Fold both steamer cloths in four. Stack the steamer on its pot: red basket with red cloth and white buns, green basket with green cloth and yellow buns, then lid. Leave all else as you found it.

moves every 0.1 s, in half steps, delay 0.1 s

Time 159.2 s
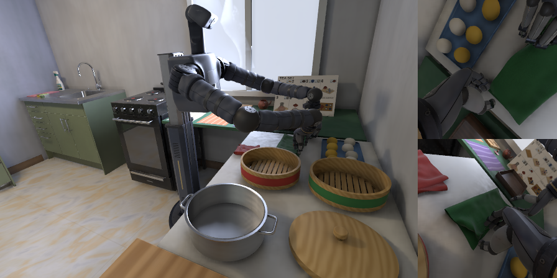C523 R600621485500600500512500599039t515520624i521574625m504574625r487574622l472576609e529560431 L627621527460582541442443557029t515475624i521431625m504431625r487431622l472428609e589561588

R500480504500502500500 L513486487499502498500t500503500i500498500m500498500r500497500l500498500
R501478506500506500500 L506482491495504496500
R503478505500508500500 L501480495491504494500t500503500i500498500m500497500r500497500l500497500
R503476505500510500500 L501478497490506492500i500498500
R503478505500512500500 L499476498489508490500t500502500i500497500m500497500r500498500l500497500
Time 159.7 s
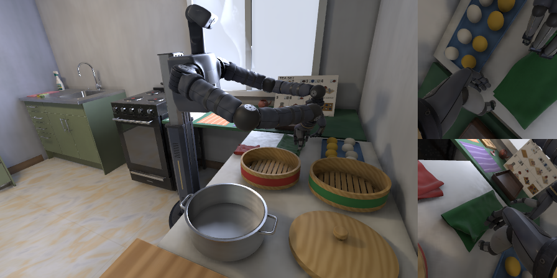C523 R600616486500600500517500599040t515520624i521574625m504575625r487575622l472577609e529558430 L629617524464585538441448562036t515479624i521428625m504427625r487427622l472425609e589560588

R501480506502512499500 L499474498489508490500i500498500
R500484504502510499500 L499476498490506492500t500502500
R502486503500508500500 L498482501492504495500e502492522
R502492503500506500500 L498490501495504496500
hold
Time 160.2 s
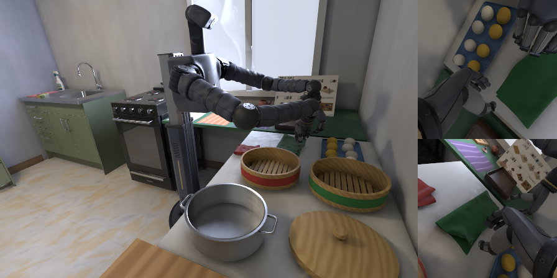C523 R601612488500600500526500597040t515520624i521574625m504575625r487575622l472577609e528557428 L629612524472590533442457569040t514481624i521426625m504426625r487426622l472423609e589559595

L500498500
hold
hold
L495500503497502499500
L489500505496508498500
R500498500 L482500509496514498500
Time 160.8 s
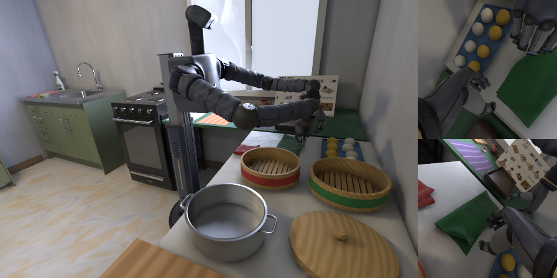C523 R601612488500600500526500597040t515520624i521574625m504575625r487575622l472577609e528557428 L628612525474591532443459571040t514481624i521426625m504426625r487426622l472423609e589559597

R503498501500502500500 L477498509495518496500
L471498511492520495500
R502500503500502500500 L468498513490524495500
R502500503500504500500 L467500511491526496500
R503500505 L467500511491526496500
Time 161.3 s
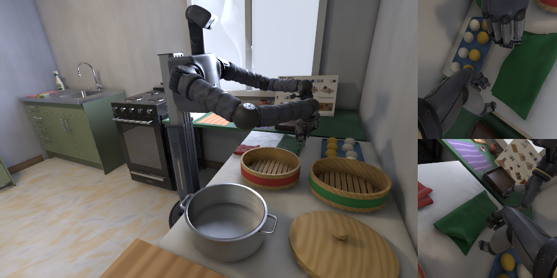C523 R602611488500600500528500596040t515520624i521574625m504575625r487575622l472577609e528557428 L621611527484594530457467584040t514481624i521426625m504426625r487426622l472423609e586561606

R503500505500504500500 L467500508491526496500
R503500505500504500500 L470500509491526496500
R504500507499504498500 L470500509492524498500
R504500507500504500500 L472500508492524498500
R504500507500504500500e503492501 L473498505490526499500
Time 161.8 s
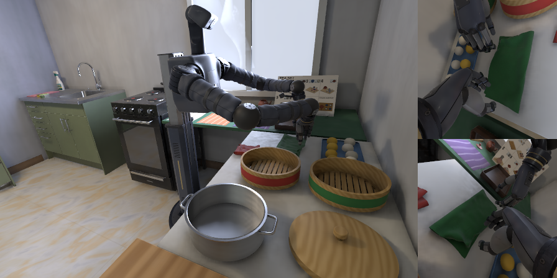C523 R603612490500600500531500595040t515520624i521574625m504575625r487575622l472577609e529557429 L614611529494597524477475594040t514481624i521426625m504426625r487426622l472423609e583561614

R504502507500504500500 L473500505490526499500
R502502508500506500500 L474500504492526498500
R504502510500506500500 L475500501493526500500
R504500510500504500500 L475500501491526501500
R505502511500504500500 L475500497489526502500
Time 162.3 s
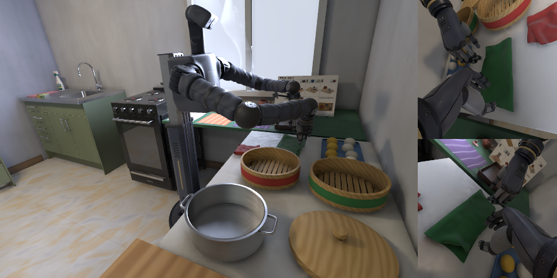C523 R604612492500600500535500594040t515520624i521574625m504575625r487575622l472577609e530556430 L607611530500599517501483599040t514481624i521426625m504426625r487426622l472423609e580562619

R506504513500506500500 L471502492489526502500
R508504516500508500500 L468504487489528502500
R507506519500508500500 L467506480490528504500
R508506521500508500500 L467508476489528505500
R509508523500508500500 L467510473489528505500
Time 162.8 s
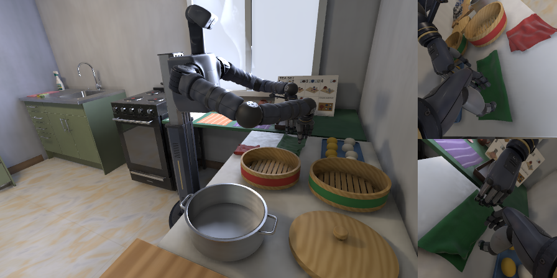C523 R606613496500600500541500591040t515520624i521574625m504575625r487575622l472577609e532557432 L599613525501600507526493596040t514481624i521426625m504426625r487426622l472423609e579565618

R510510524499508498500 L470512469490526504500
R511514526499508498500 L471514468492524502500
R511516526500508500500 L474518469494522501500
R508520525500506500500 L481522469496516500500e505510474
R508526521500506500500 L486526473497512499500
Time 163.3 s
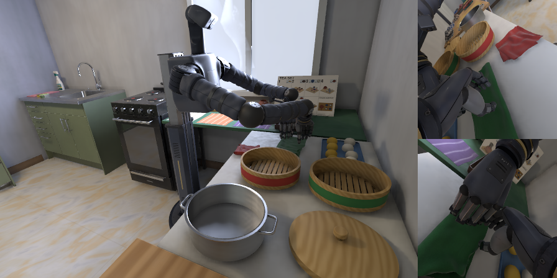C523 R609617503500600500548500588040t515520624i521574625m504575625r487575622l472577609e534559437 L592617517500600500546500589040t514481624i521426625m504426625r487426622l472423609e580569611

R506528517 L491528482500508500500
R503526512 L493526488500506500500
R501516506 L496516493
L498506497
R500500500
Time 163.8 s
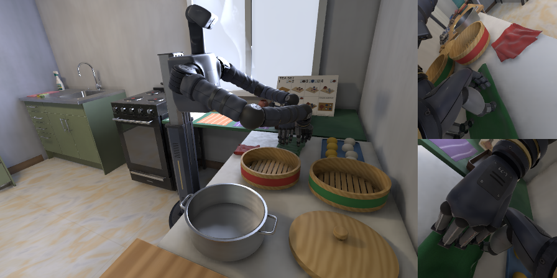C523 R610622506500600500549500587040t515520624i521574625m504575625r487575622l472577609e535561440 L590622514500600500550500587040t514481624i521426625m504426625r487426622l472423609e580571608

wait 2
R500504500500502500500 L501504502
R500508500 L499508503
R498510501 L499510503
R498508501501500497500 L500510500
R500504500 L500506500
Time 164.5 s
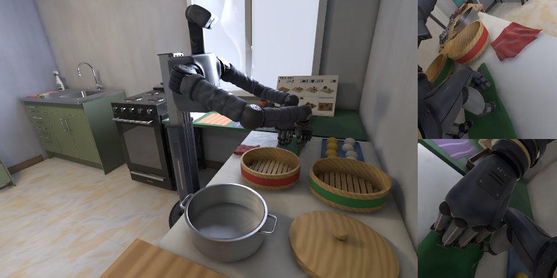C523 R610624506500600500550500587040t515520624i521574625m504575625r487575622l472577609e535562441 L590624514500600500550500587040t514481624i521426625m504426625r487426622l472423609e579572608

hold
hold
hold
R500502500 L500502500
R500504500
R500504500 L500504500
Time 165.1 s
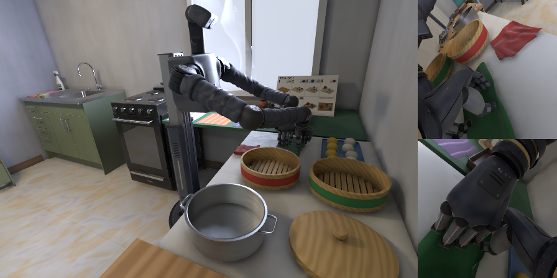C523 R610625506501600500550500587040t515520624i521574625m504575625r487575622l472577609e535563441 L590625514500600500550500587040t514481624i521426625m504426625r487426622l472423609e579572608

R500504500 L500506500
R500506500 L500506500
R498506501 L500504500
R498506501 L500504500
R500508500 L500506500
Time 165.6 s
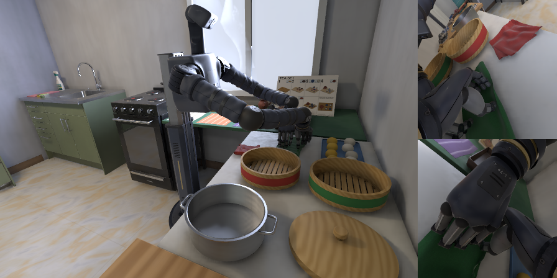C523 R610626506501600500550499587040t515519624i521574625m504574625r487575622l472577609e535563441 L590626514500600500550500587040t514481624i521426625m504426625r487426622l472423609e579572608

Rt501504500i500498500m500499500r500494500l500494500 L500508500t501496500i500502500r500505500l501506500
Rt501513498i500494499m500497499 L500506500t502486498i500506499m500503500
Rt502521495i500490498m500494498 Lt502478495i500510498m500505499
Rt502520495i500490498m500494499r500497500l500498500 Lt502478495i500511498m500506499r500503500l500502500
R499506498t502518494i499490498m500493499r500497500l500497500 Lt502482494i500511498m500507499r500504500l500503500
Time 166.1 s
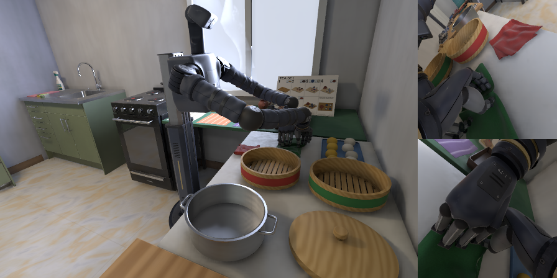C523 R610626506501600500550499587015t516537620i521565623m504569624r487569622l472571609e535564441 L590626514500600500550500587014t516462621i521435624m504431624r487431622l473429609e579573607

Rt500509498r500496500l500496500 Lt501492498i500507499r500505500l500504500
R499506498t499500501i500498500m500497500r500496500l500495500 L498504501t500501501i500502500r500505500l500505500
Rt499493503i500501501m500499501r500496500l500496500 L500506500t499506503i500500501m500501501r500504500l500505500
R501506497t499491504i500502502r500496500l500496500 Lt499507503i500499501r500504500l500504500
R501508497t499492504i500503502 Lt499508503i500498501l500503500
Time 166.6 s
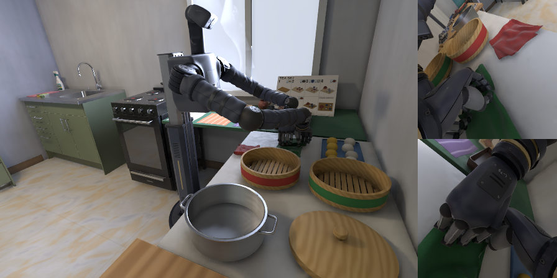C523 R610626506501600500550499587007t516540621i520560623m504564624r487563622l472564609e534564441 L590626514500600499550501587007t516460621i521441623m504436624r487438622l473436609e579573607

Rt499494502m500500501r500497500l500498500 Li500497501l500502500
Rl501498500 Lt500505501m500500501r500501500
Rt499495501r500499500l500499500 Lt500504501i500497501
Rt499493502i501505501m500502501r500503500l500503500 Lt500506501i500496501m500499501r500497500l500497500
Rt499491502i501506501m500503501r500506500l500506500 L502506503t500507502i500494502m500497501r500494500l500494500
Ri500506501m500504501r500507500l500507500 Lt500507502r500493500l500493500
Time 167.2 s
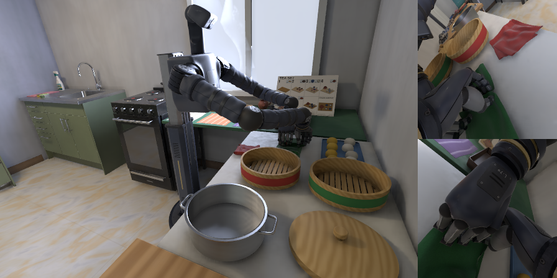C523 R610626506501600501550499587013t515535623i521562624m504564624r487563622l472565609e535564441 L590626514500600499550501587016t515468623i521438624m504436624r487437622l473435609e579573607

R499508498t500490502i500506502 Lt500507501i500494501m500497501
Rt500490502i500505502m500503501 Lt500506501
Rt500499501i500502501m500501501r500495500l500495500 Lt500502501i500499501m500502501r500502500l500502500
Rt500508499i500498500m500498500 L501506502t500496500i500501500m500501500r501506500l500506500
Rt501515496i500495498m500496498 Lt501488497i500505499m500502499
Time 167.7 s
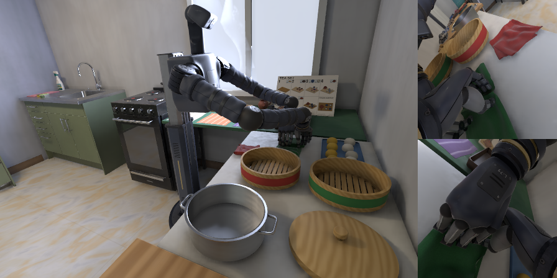C523 R610626506501600500550499587021t515530624i521565625m504567625r487563622l472565609e535564441 L590626514500600499550500587022t515471624i521435625m504434625r487435622l472433609e579572607

Rt501515496i500493498m500495499r500498500l500498500 L501508502t502481494i500509497m500504498r500505500l500505500
R501508497t502518493i500490497m500494498 Lt502477491i500512496m500506498l500502500
Rt502517493i500490497m500495499r500499500l500499500 Lt502481492i500511496m500506498
Rt502515493i499490497m500495499r500498500l500498500 Lt502484493i499510497l500501500
R499506498t502515493m500495499r500498500 Lt503484493i499511497m500505499r500502499
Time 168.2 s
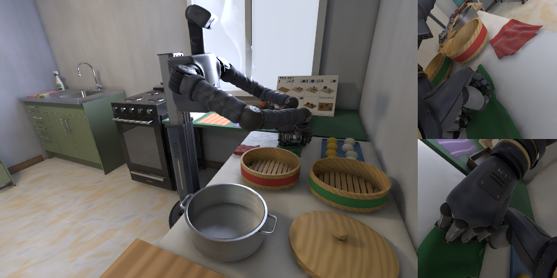C523 R610626506501600500550499587000t516546620i521559623m504560623r487561622l472563609e535564441 L590626514500600499550500587001t515456620i521441623m504439623r487440622l472438609e579573607

R499508498t502515493i499489497r500497500l500497500 Li499512497l500502500
Rt502514494r500497500 L500506500t503484493i500513496m500506499r500503500l500502500
Rt502516492i500488496m501495498l501497500 Lt503482492i500514495m500506498l500503500
Rt502517491i500487495r500498500 Lt503481491m500506498r500503500
Rm500495498 Li499514495m500507498l500502500
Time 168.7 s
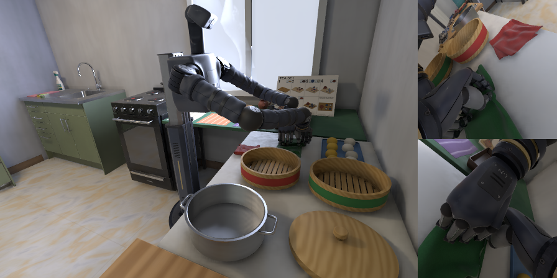C523 R610626506501600501550499587000t516546620i521559624m505558623r487557622l473558609e534564441 L590626514500600499549501587000t515456621i521442624m504440624r487444622l472442609e579573607

R499508498
Lt503480491i499515495l500501500
Lm501507497r500501500l500501500
Rt503517492 L499506503t503479490i499515494r500502500l500501500
L499506503i498516494m501508497l500502500
Ri499487495m501495498r500499500l500499500
Rt502517491i499486495m501494498 Lt503478490
Lr500501500
Rt502518491 Lt504478489i500517493l500501500
Lt504478489i500518493m500508496r500502500
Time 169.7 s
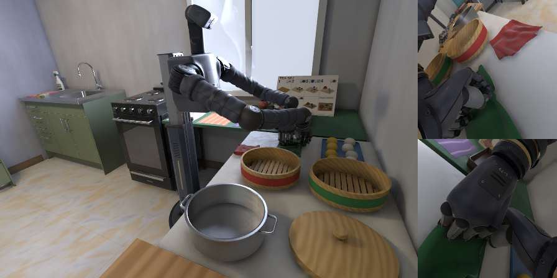C523 R610626506501600501550499587000t516547620i522559624m504557624r487555622l473557609e534564441 L590626514500600499550501587000t515456622i521441625m504442625r487446622l472445609e579572607

R499504498r500499500l500499500 L500504500
R501498497499500503500m500494498 L498496501
R501486497i499485495 L498486501
R501472497499500503500 L501474502502500499500t503477489
R501460497498500501500t503519491m500494498 L501462502
R499454498i498485494r500499500l500499500 L499454503
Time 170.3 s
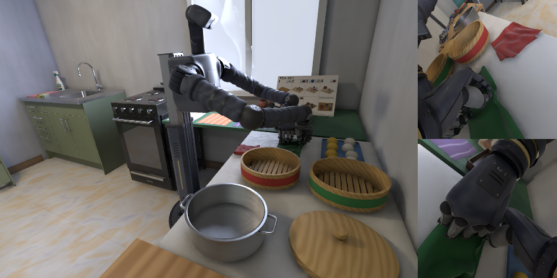C523 R610621506499600500550500587000t516547621i522558625m504556624r487554622l473556609e535561440 L590621514500600500550500587000t515455622i521441626m504442625r487447622l472445609e580570608

R501450502t503519490m500493497 L500450504t503477488m501509496l500501500
R502448503t503520490i498484494r500498500l500498500 L503448505500498500500i499519492
R503450505500498500500 L504448507
R503450505m501493497 L502450508
R504454510500498500500i498483493 L504454510500498500500
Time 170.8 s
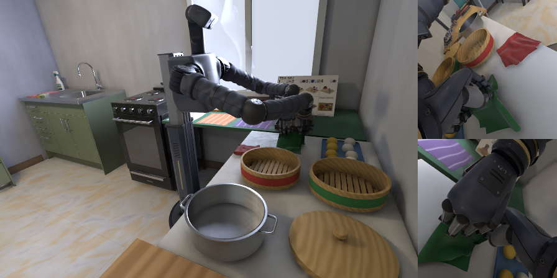C523 R610608506500600500549501587000t516548621i523558625m503556624r487552622l473554609e537555438 L591607516500600500549500587000t516455622i522441626m505442625r487447622l472446609e582565610

R506458513e515472505 L504460514
R509464518501498502500i497483493m501492497 L508464521501498502500m500509496
R514466527500496500500t502520489 L512466528501496502500
R515470533500496500500r500499500 L515468533500496500500
R518474533l500499500 L514474534
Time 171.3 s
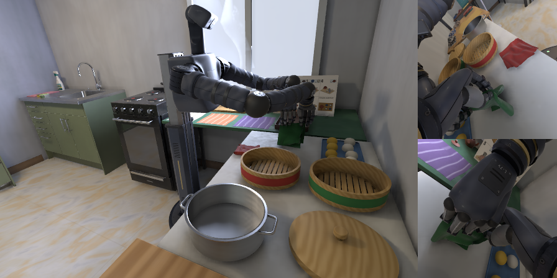C523 R613598512499600500547501588000t516548621i521559625m504555625r487552622l473554609e541550442 L594597522500600500546500589000t516455622i522441626m504442625r487447622l472446609e582561615

R515480528500498500500 L512480530500498500500
R511486522 L509486523r501502499
R507492512500498500500 L506492513
R503498505 L501498506
L499500503500498500500
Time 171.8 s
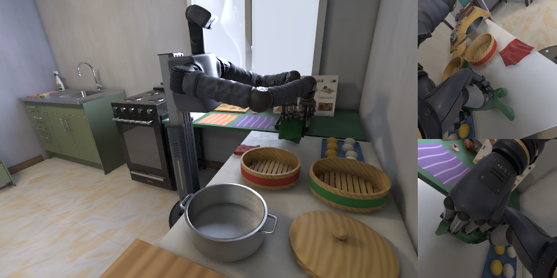C523 R615594518499600500545501589000t516548621i521559625m504555625r487551622l473553609e544548447 L596594527500600500545500589000t516455622i522441626m504442625r487447622l472446609e581559619

hold
hold
hold
hold
hold
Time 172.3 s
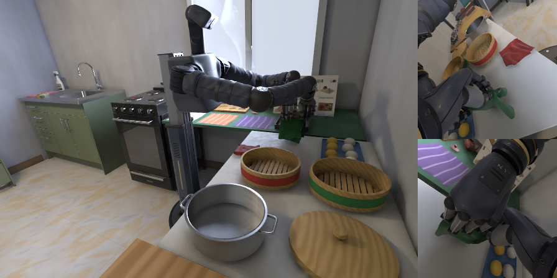C523 R615594518499600500545501589000t516548621i521559625m504555625r487551622l473553609e544548447 L596594527500600500545500589000t516455622i522441626m504442625r488447622l472446609e581559619

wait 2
L499500498
hold
R501506497 L499506498
R500512496 L498512497
R498520492501498497500 L496520493500498500500
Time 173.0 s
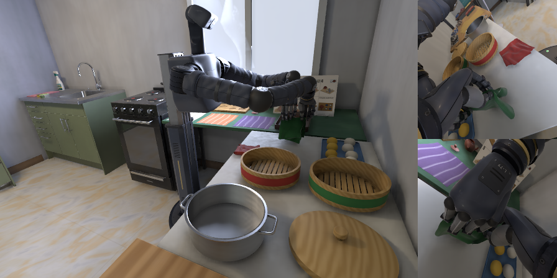C523 R615595518499600500545501589000t516548621i521559625m504555625r487551622l473553609e544548447 L596595527500600500545500589000t516455622i522441626m504442625r488447622l472446609e581559619

R495524489 L493526488
R491524482 L489528481501498502500
R487522475500498500500 L486524473e504508484
R484516466 L484518466
R481510458 L480512460
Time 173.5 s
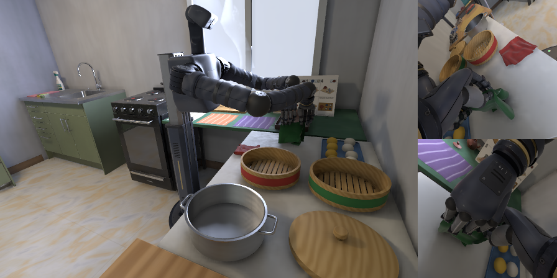C523 R613601513500600500544500590000t516548621i521559625m504555625r487551622l473553609e540552443 L594601522499600501544500590000t516455622i522441626m504442625r488447622l472446609e582562615

R479510454 L477510455
R480512456e477502462 L477510455
R481516458 L479516459
R483518461 L483520464
R485524464 L484524466
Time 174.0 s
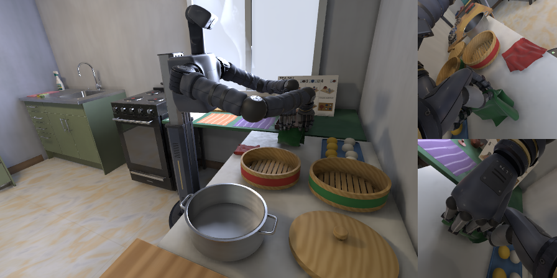C523 R608604502500600500544500590000t516548621i521559625m504555625r487551622l473553609e534554434 L589604511499600501544500590000t516455622i522441626m504442625r488447622l472446609e583566607

R485528467 L484530466
R485532467 L483534468
R486530469 L483534468
R486532469 L484532470
R487532471 L484534470
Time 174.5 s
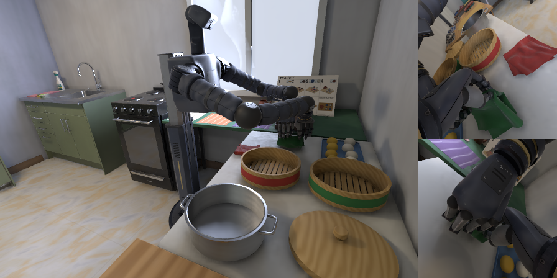C523 R604612494500600500544500590000t516548621i521559625m504555625r487551622l473553609e528558429 L585612503499600501544500590000t516455622i522441626m504442625r488447622l472446609e583570599

R487532471 L485534472
R488534472 L485536472
R489532474 L486534473
R490528476 L487530475
R492520479 L490522480
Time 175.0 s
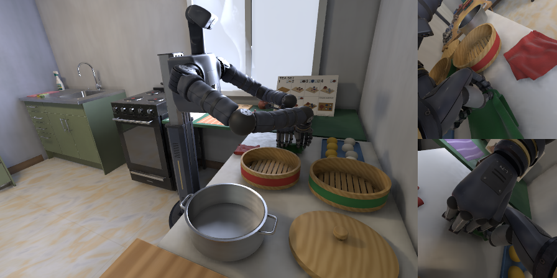C523 R601621486500600500544500590000t516548621i521559625m504555625r487551622l473553609e523562426 L582621496499600501544500590000t516455622i522441626m504442625r488447622l472446609e581575593

R493516485 L492518486
R496510493 L495510491
hold
hold
hold
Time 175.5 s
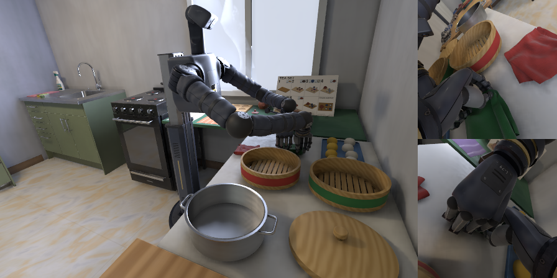C523 R599624484500600500544500590000t516548621i521559625m504555625r487551622l473553609e522563425 L580623493500600501544500590000t516455622i522441626m504442625r488447622l472446609e580576591

hold
Rt503517491i499484494m500494497r500501500l500501500 Lt502480490i498517493m500508496r500501500l500499500
Rt501506498i499490497m500497499r500503500l500503500 L498502501t501492496i498511496m500505498r500499500l500497500
Rt500489502i500500499m500504500r500507500l500508500 Lt499507501i499501499m500499500r500493500l500495500
Rt499485503i500502500m500506501r500507500 Lt499511502i500498499m500497500r500493499l501493500
Rt500484503m500506500r500507500l500506500 Lt500512502i500497500m500496500r500493499l500494500
Rt500491501m500503500l500504500 Lt500508502r500497500l500495500
Rt500498500l500502500 Lt500503500m500499500
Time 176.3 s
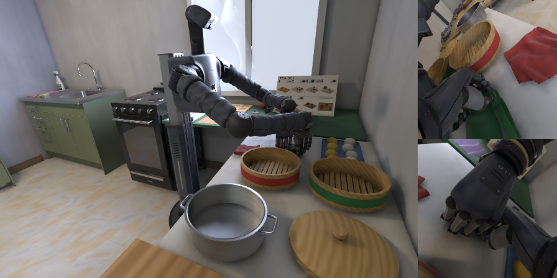C523 R599624483500600500544500590013t515533624i521560625m504561625r487560622l473562609e522563425 L580624493499600501544500590012t515467624i521440625m504439625r487439621l472439609e580576591

Ri500501500r500501500l500502500 Lt500501500i500499500r500499500l500498500
R501498502t500495500i500506500m500505500r500506500l500506500 L500498500t500505500i500494500m500495500r500495500l500494500
R501496502t500498500i500504500m500503500r500503500l500503500 L500496500t500502500i500497500m500497500r500497500l500497500
R500488500t500492500i500508500m500508500r500508500l500508500e501488495 L500488500t500508500i500492500m500492500r500492500l500492500
R499474498t500497500i500503500m500503500r500503500l500502500 L501474502t500503500i500497500m500497500r500497500l500498500
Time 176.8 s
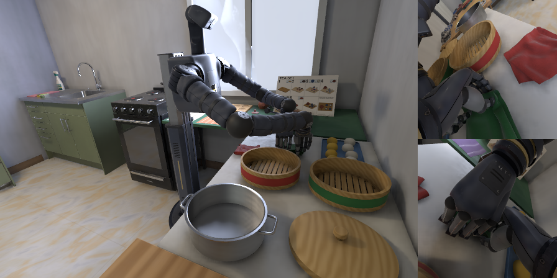C523 R600623484500600500544500590021t515529624i521565626m504565625r487565622l472567609e522562425 L580623493500600501544500590021t515471624i521435625m504435625r487435622l472433609e580576591

R499462498t500494500i500506500m500506500r500506500l500506500 L502462508t500506500i500494500m500494500r500494500l500494500
R499454498t500499500i500501500m500501500r500501500l500501500 L505454516t500501500i500499500m500499500r500499500l500499500
R498454497t500496500i500504500m500504500r500504500l500504500 L512452523500498500500t500504500i500497500m500496500r500496500l500496500e513474525
R496460498t500499500i500501500m500501500r500501500l500501500 L515456528500496500500t500501500i500499500m500499500r500499500l500499500
R498464497t500497500i500503500m500503500r500503500l500503500 L519462535500492500500t500503500i500497500m500497500r500497500l500497500
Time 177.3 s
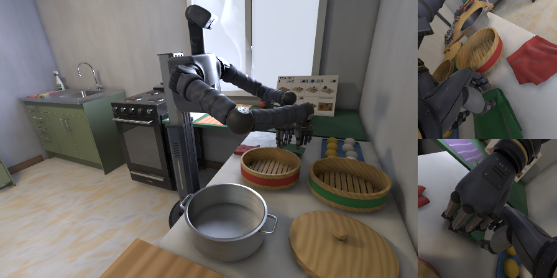C523 R599613483500600500544500590033t515523624i521571626m504571625r487572622l472573609e522557422 L582612497500600500542500591033t515477624i521429625m504429625r487428622l472427609e583570596

R497468495t500499500i500501500m500501500r500501500l500501500 L523466542500490500500t500501500i500499500m500499500r500499500l500499500
R497472495t500497500i500502500m500502500r500502500l500502500 L529470551500490500500t500503500i500498500m500498500r500498500l500498500
R495476496t500499500i500501500m500501500r500501500 L530474557500488500500t500501500i500499500m500499500
R495482496t500498500i500501500m500501500r500501500l500502500 L534480559500486500500t500502500i500498500m500499500l500498500
R495488496m500501500r500501500 L533488557500486500500i500499500
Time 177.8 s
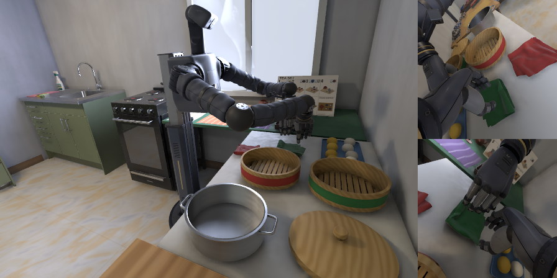C523 R598605482500600500544500590038t515521624i521573626m504573625r487574622l472576609e521554420 L589604510500600500533500594038t514479624i521427625m504426625r487426622l472424609e582565609

R497494495 L526492547500488500500
R498498497 L520496537500490500500
L514498522
R499500498
hold
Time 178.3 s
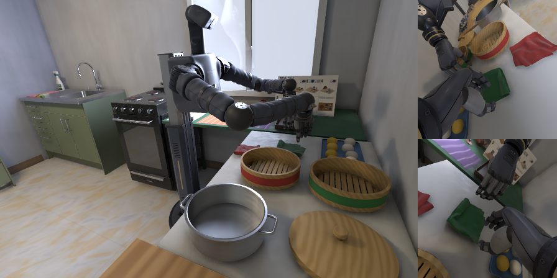C523 R598604481500600500544500590039t515520624i521574626m504574625r487575622l472577609e521554419 L595603519500600499525500597039t514480624i521426625m504426625r487426622l472423609e580563617

hold
hold
R502500503 L500500500500496500500
R503502505i500499500r500499500l500499500 L501502502498490501500t501499500i500501500r500501500l500501500
R507502507503500501500t500501500m500499500 L502502503498484501500t501495500i500503500m500501500
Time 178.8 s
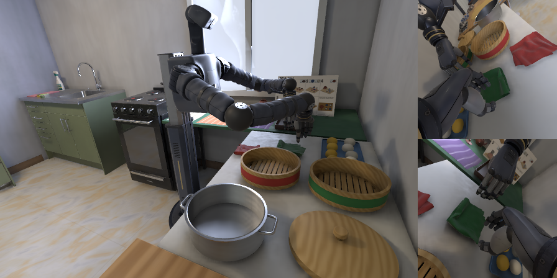C523 R598604481500600500544500590039t515520624i521574626m504574625r487575622l472577609e521554420 L595603519500600500523500597039t514480624i521426625m504426625r487426622l472423609e580564617

R510502508t501500500m500501500r500498500l500498500 L504502502497480499500t500498500i500502500m500502500r500502500l500502500
R512504512504500500500t501505500i500497500m500499500 L504504502496476500500t500495500i500503500
R515506512504500500500t500503500i500498500m500497500r500498500l500498500 L504506502496474500500t500500501i500501500m500502500r500502500l500502500
R516508514506500499500t500507499i500496499m500498500 L505506501495472499500t500497500i500503500m500501500
R516508514507500500500t500501500i500499500m500497500r500498500l500497500 L505508501495472499500t500501500i500501500r500502500l500503500
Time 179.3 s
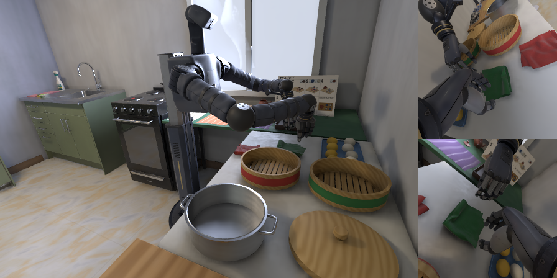C523 R601605484500600504544497590034t515523624i521571626m504572625r487572622l472574609e524556423 L596604520500600496503504600032t515476625i521429625m504429625r487428622l472426609e577565622

R514508515507500500500t500503500i500497500m500499500e510504513 L505510501495472499500t500500499m500502500
R513510513507500500500t501508498i500494499m500498499r500497500l500498500 L506510499495474499500t500499500i500501500m500503500r500502500l501502500
R514510515506500499500t500501500i500498500m500499500r500498500 L506510499493474500500t500495500i500502500m500501500
R514512515506502499500t500506499i500497499m500497500r500498500l500498500 L505512497493472500500t500498500m500502500r500502500l500502500
R514512515507502500500t499496501i500501500m500501500 L506512499493472497500t500496499i500503499
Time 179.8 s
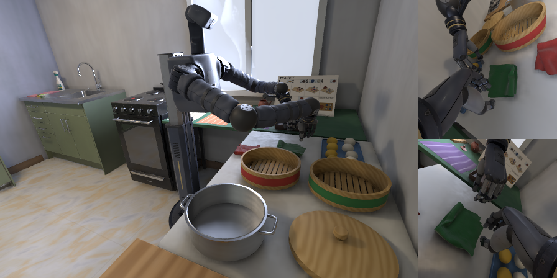C523 R605608488500599510544491589024t516529623i521566625m504570625r487569622l472572609e526558427 L598607519502600491478509597027t515473624i521432625m504431625r487431622l473429609e573568625

R514512515509500499500t500505500i500497500m500499500r500498500l500497500 L505512497493474497500t501491498i500506499m500504499r500503500l500503500e488512507
R515512517509500499500t500498501i500501501m500497500r500498500 L505512497493472497500t500499500i500501500m500501500r500502500
R515514517509502499500t500503500i500499500m500499500r500497500l500497500 L507512496493472497500t500494499i500503500m500501500r500503500l500503500
R517512520512502500500t501511497i499494498m500496499 L506514491492470495500t500502500i500499500
R517512520513502499500t500501500i500498500m500496500r500497500l501497500 L506516487491466494500t500493498i500504499m500502499r500503500l500503500
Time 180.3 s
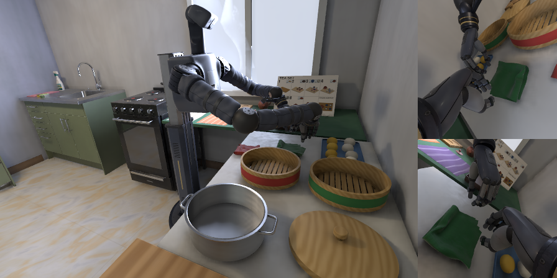C523 R609611493500598518545484588020t515531624i521564625m504568625r487566622l472568610e528563432 L600610518508599486454516587018t515467623i521436625m504433625r487434622l472432610e569573625

R516516523513502499500 L506518482489466493500t500503501i500499500m500500501
R515518521513502499500t499496502i500500501m500497501r500497500l500497500 L506518482489468490500t500494499i500504500m500502500r500503500l500503500
R514520519511500498500t500500501i500499500m500501500 L505522485492472491500t499504502i500500501
R512524516511500498500t501510497i500495498m500498499r500498500l500498500 L503526486493476493500t500500501r500502500l500502500
R508526509t500502500i500499500m500499500 L504528491495484496500t501491498i500504499m500504499
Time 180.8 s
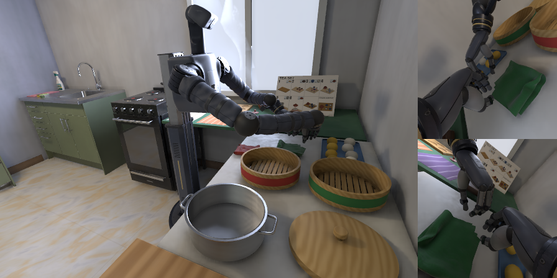C523 R613616499501596529545473585015t515533624i521561625m504564625r487562622l472564610e530568439 L602615514519596481433527569014t515466623i521438625m504436625r487438622l472436610e561586619

R503528505504502500500t501508497i500496499m500496499r500499500 L501528495498492497500t501500500i500501500m500500501
R501526502t501514495i499493498m500495499 L501528497t501491497i500506498m500502499
R499528503t500498500i500501500m500501500 L499530498t499506502i500499501m500502501
R501516502t500501500i500499500m500500501 L500518500t500498500i500501500m500501500
Rt499491503i500504501m500502501 Lt500491497i500504499m500503499
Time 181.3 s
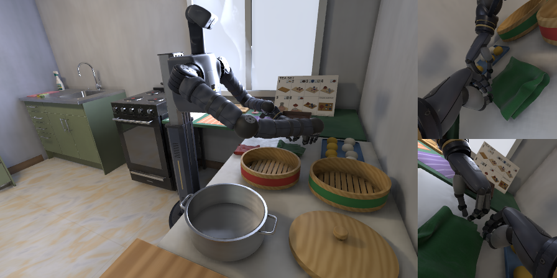C523 R614623500502595532546471584002t516542621i521557624m504560624r487561622l473563609e530572443 L602622513522596481430529565008t516462623i521441625m504439625r487439622l472437609e557589617

Rt500501500i500499500m500498500 Lt499504501i500499500m500501500
R499500498t499493502i500503501m500499500 Lt499507502
hold
R498504497i500502501 L499504503
R499508494t500497501 L500510504
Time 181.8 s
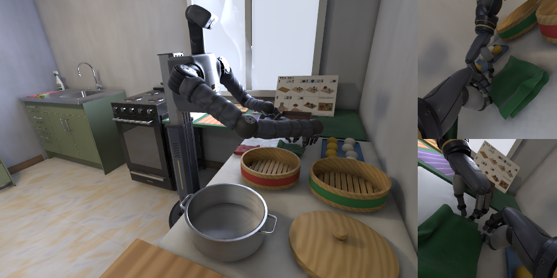C523 R614623500502595532546471584010t515535624i521560625m504560625r487561622l473563609e530572442 L602623513522596481430529565011t515466624i521440625m504440625r487439622l472437609e557589617

R499510494 L500514507
R500510496 L499512505
L500508504
R499504498 L501504502
hold
